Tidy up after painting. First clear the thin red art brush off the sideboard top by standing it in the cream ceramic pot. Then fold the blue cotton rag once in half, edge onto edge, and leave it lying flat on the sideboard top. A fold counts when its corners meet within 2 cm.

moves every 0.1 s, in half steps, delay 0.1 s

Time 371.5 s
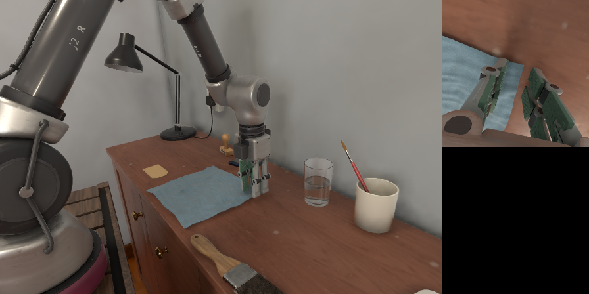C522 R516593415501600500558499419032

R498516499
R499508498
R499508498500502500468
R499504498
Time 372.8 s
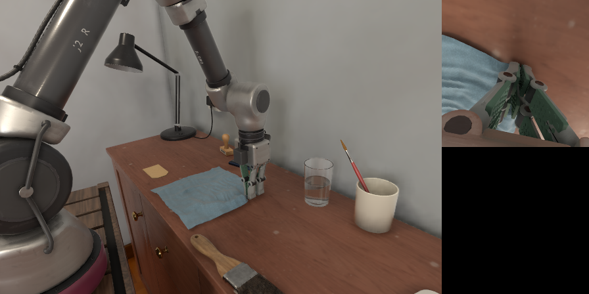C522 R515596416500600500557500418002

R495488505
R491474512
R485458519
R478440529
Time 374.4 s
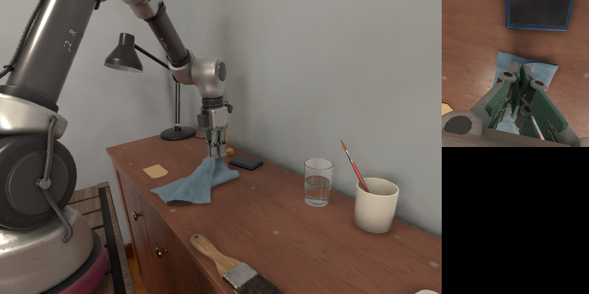C522 R490585455500600499555499416002

R488548515
R492530506
R497516503
R498504499
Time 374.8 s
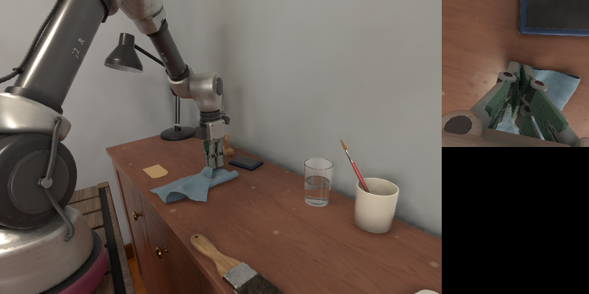C522 R489593458500600499555499416002

hold
hold
hold
R493496502
R488494505500500500530
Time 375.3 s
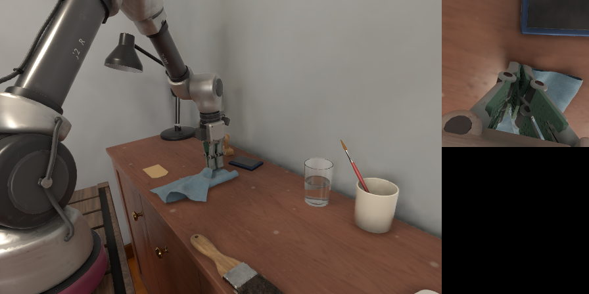C522 R488593458500600500555500416002

hold
hold
hold
hold
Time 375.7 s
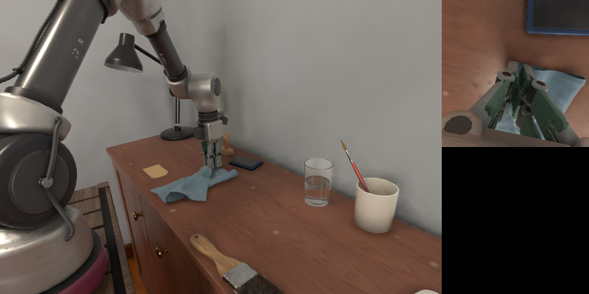C522 R487593459500600499555499416011

hold
hold
R499492498
R499486496500498500500
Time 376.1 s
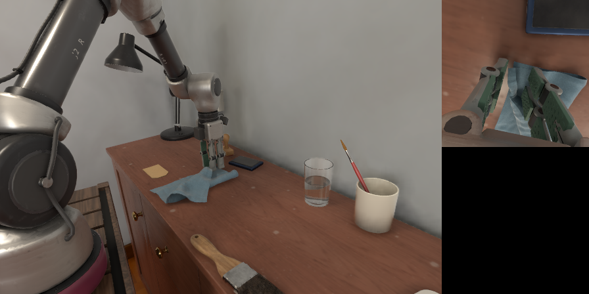C522 R487593459500600499555500416032

R497476489500492500500
R497468481500486500500
R494464467500478500500
R495466455500472500500
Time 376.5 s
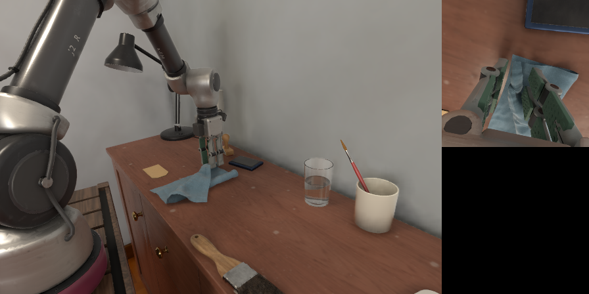C522 R487588456500600499561500420032

R492472444500466500500
R492478436500464500500
R491486433500462500500
R491492431498462499500
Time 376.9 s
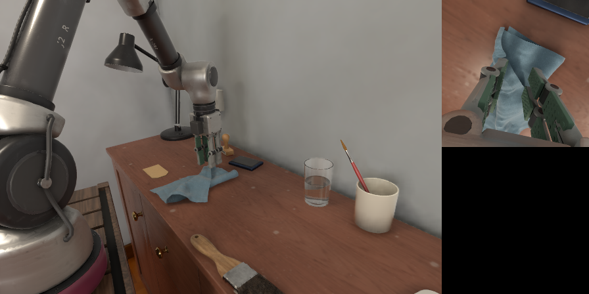C522 R485583445500600500578500437032

R489496431498464499500
R489498431500464500500
R491502431500462500500
R491506433498462499500
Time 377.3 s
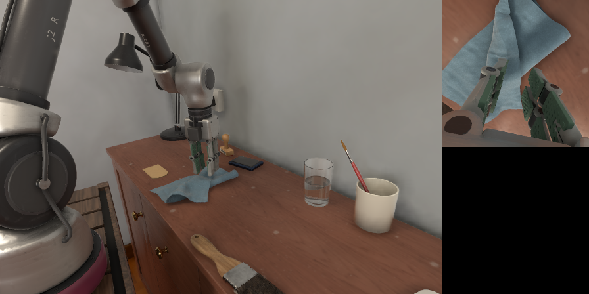C522 R483583431500600500592500461032

R492514436498464499500
R492518438498466499500
R493522448500468500500
R494520459500472500500
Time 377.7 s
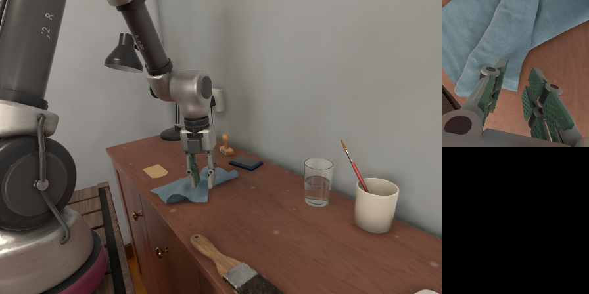C522 R482588417500600500599500488032

R495518474498482499500
R496512484498490499500
R498504493500494500500
hold
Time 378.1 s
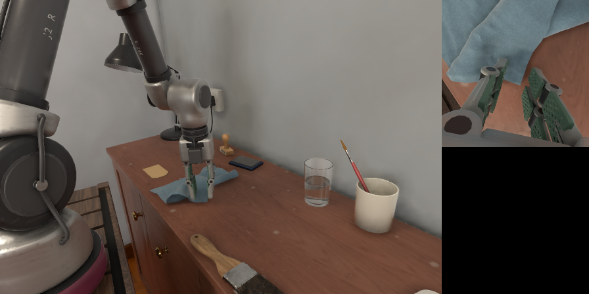C522 R481591413500600499600500498032

hold
hold
R501506498
R505520495
R506526493
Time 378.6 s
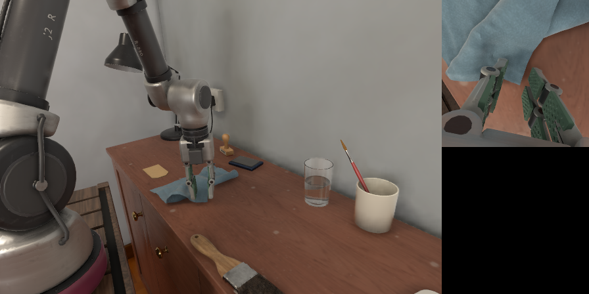C522 R481591413500600500600500499032

R502524494
R499516498
R499510498
R501508498501500498467
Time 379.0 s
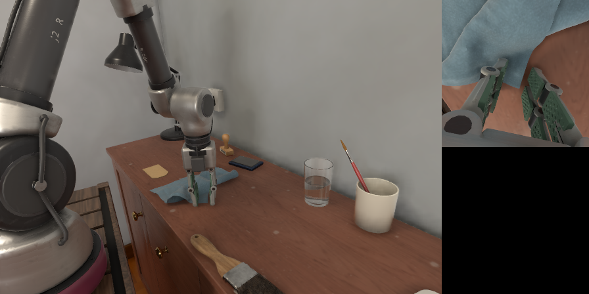C522 R482595412500600500600500499032

R501504498
R501502498
hold
hold
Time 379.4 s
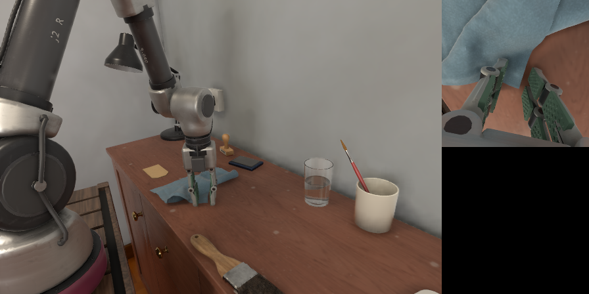C522 R482595412500600500600500499032

hold
R499500498
hold
hold
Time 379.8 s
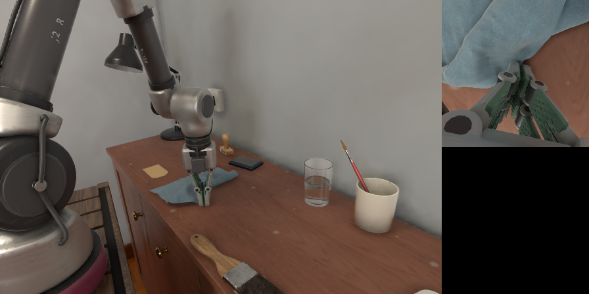C522 R482596412500600500600500499002

hold
R496494501
R493488502500502500500
R486476505500506500500
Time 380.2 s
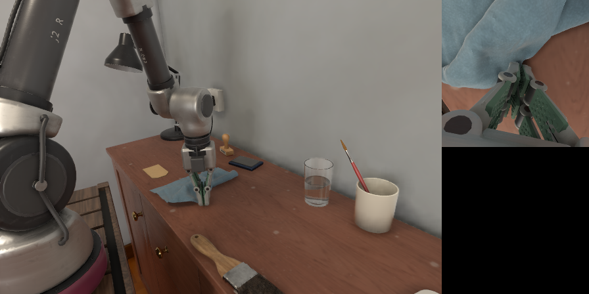C522 R482595412500600500600500498002

R480466507500510500500
R470456511500518500500
R465450514499526502500
R460450518499532502500
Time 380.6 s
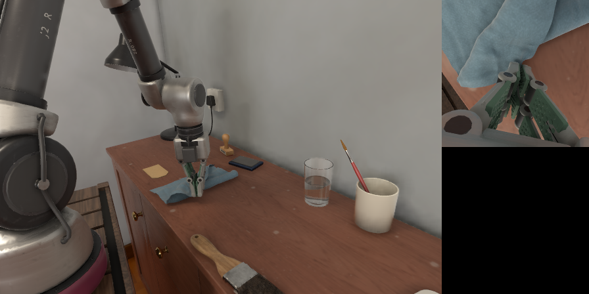C522 R477588414501600500599499489002

R456454519499536502500
R451462520500538500500
R449468522500538500500
R446476525501536502500
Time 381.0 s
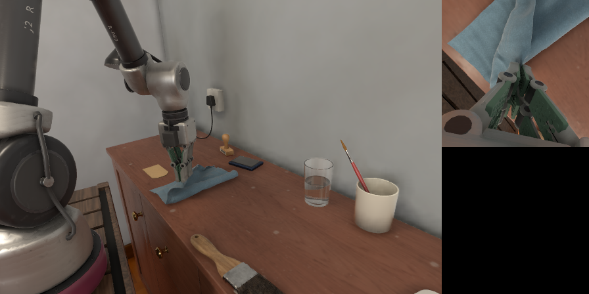C522 R468580418501600499593499464002

R443484526501536502500
R441498526501538502500
R442510524500538500500
R447522521502538501500
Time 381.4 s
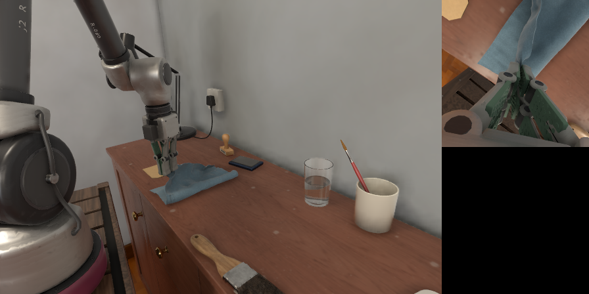C522 R457578424500600499580499440002

R451530520501538502500
R460540518501534502500
R467546516502530501500
R475544510502524501500
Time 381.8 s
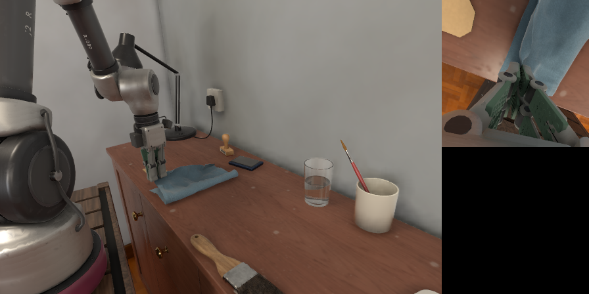C522 R448585428500600499563499422002

R480536505501516502500
R489522501499508502500
R494512500500504500500
R496504499
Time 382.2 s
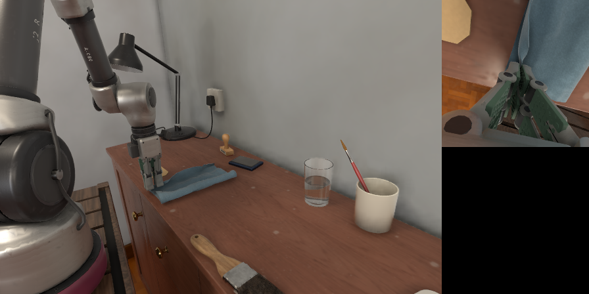C522 R445592430500600499555500416002

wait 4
R501498498500500500530
hold
hold
hold
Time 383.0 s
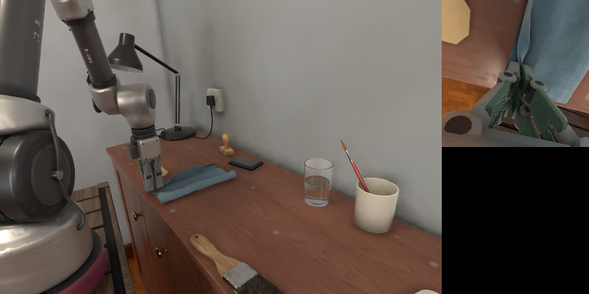C522 R445593430500600499554500416002

hold
hold
R498494499
R498488499
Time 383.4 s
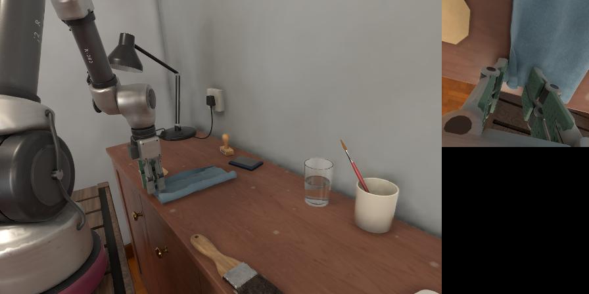C522 R445593430500600499554500416032

R499478498
R499468498
R499464498
R499470498
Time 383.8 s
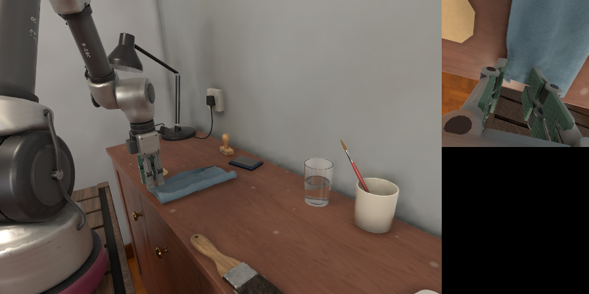C522 R444588430500600500554500416032

R499482498
hold
R500496500
hold
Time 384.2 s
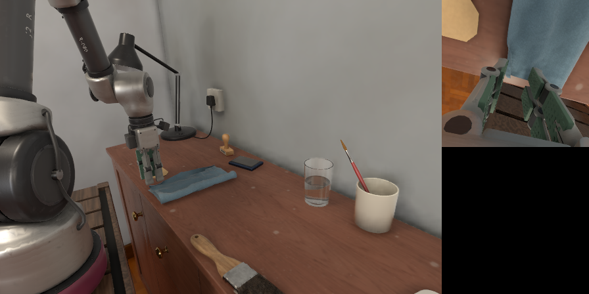C522 R444586430500600499554500416032

hold
R503498495502500501478
R510500494504500501500
R517504492505500503500
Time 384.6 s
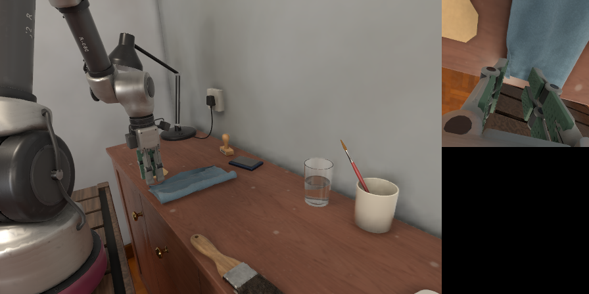C522 R445586430500600500554500416032

R519510491507500504500
R517516490505500503500
R513522491503500503500
R507526496
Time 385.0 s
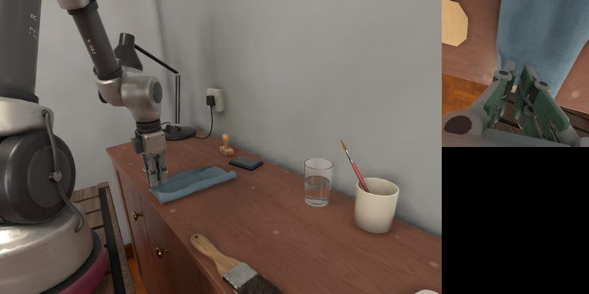C522 R449589428497600504554505416010

R503526497
R501522498
R499514498
R498506499
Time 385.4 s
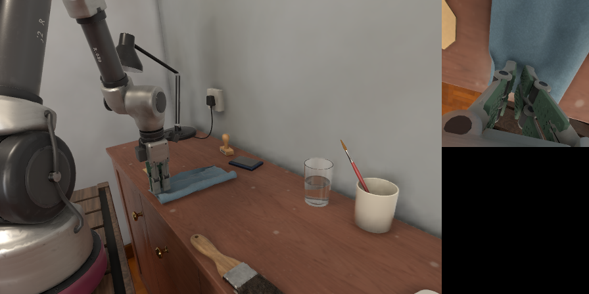C522 R450594428496600504554506416010

hold
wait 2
R499500498
R501504498
R501506498
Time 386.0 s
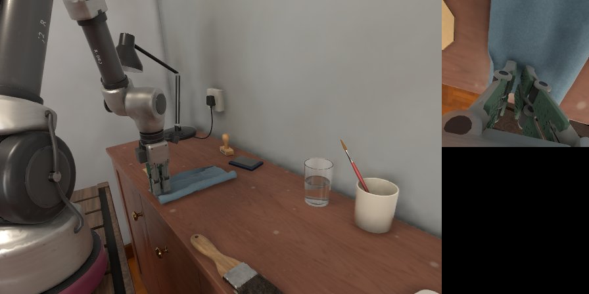C522 R449595428496600504554506416010

hold
R494502507501500498532
R485500519
R484500521
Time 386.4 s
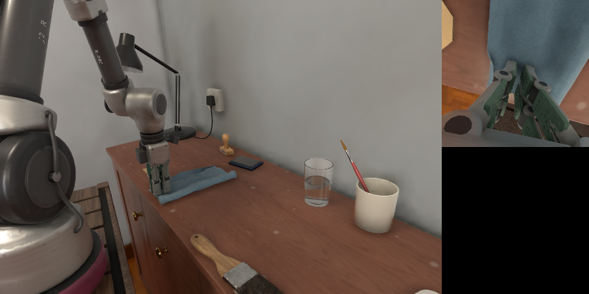C522 R449595428496600504554505416010

R491500512502500501500
hold
hold
hold
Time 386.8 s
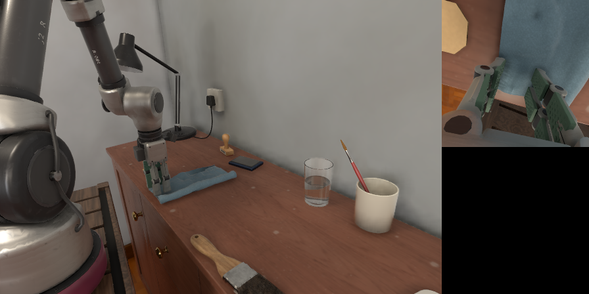C522 R447595431497600505554506416041

hold
hold
R499496498
R499488498
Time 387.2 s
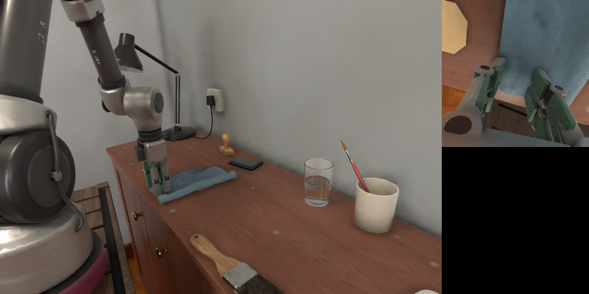C522 R447595431497600504554506416041

R499472498
R498450499500500500538
R495428503
R494414507
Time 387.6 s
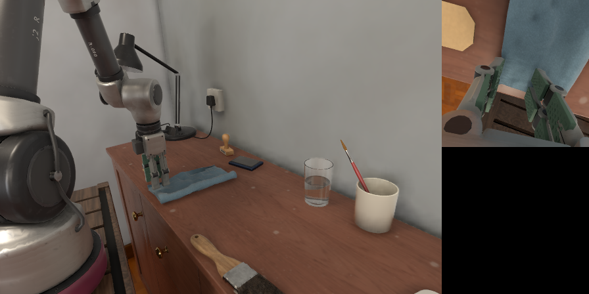C522 R447588431497600505554506416042

R492414506
R494424507
R495446505
R497466505
